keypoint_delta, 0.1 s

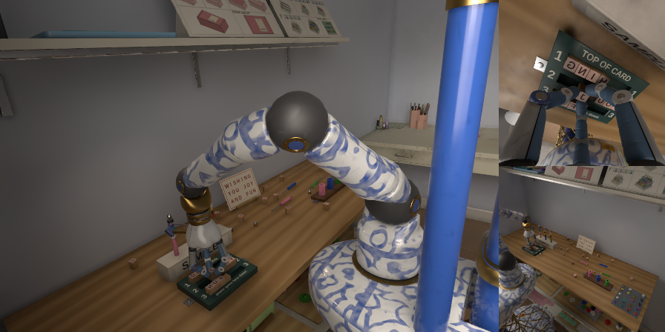R -145 499 660, 4 100 2, 68 -4 73, 14, tips 0 -13 145, 14 7 146, -15 7 146. Base. Camera 546, -3 32 95, 100 9 0

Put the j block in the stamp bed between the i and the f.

R500504500509500510490501489t500503499i487498494m511498495 B500500500
